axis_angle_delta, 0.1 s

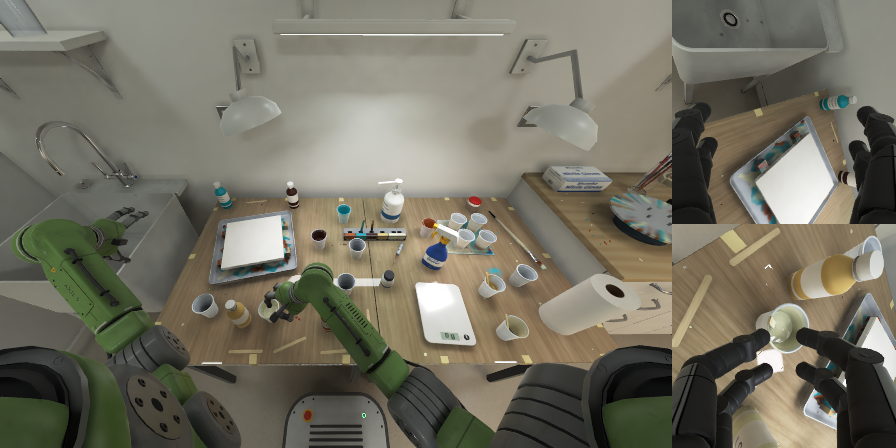R 394 183 136, 12 54 -83, 52 68 51, 22, tips 18 -19 146, 18 19 146, -18 19 147, -18 -19 146. L 537 626 311, 64 30 -71, 77 -29 57, 126, tips 18 74 147, 18 -74 147, -18 -74 147, -18 74 147. Base. Head 0 48. Camera 112 2 836, 67 0 -74, 0 -100 0

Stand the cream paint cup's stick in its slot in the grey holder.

right position: -2.6 1.5 -1.5; rotation: 0.33 -0.08 0.94 0.6; gripper: 2.2; thumb: 0.0 -0.1 0.0; index: 0.0 0.0 0.0; middle: 0.0 0.0 0.0; ring: 0.0 0.0 0.0
left position: -0.1 0.0 -0.1; rotation: 0.99 -0.09 -0.11 0.1
base: 0.0 0.0 0.0
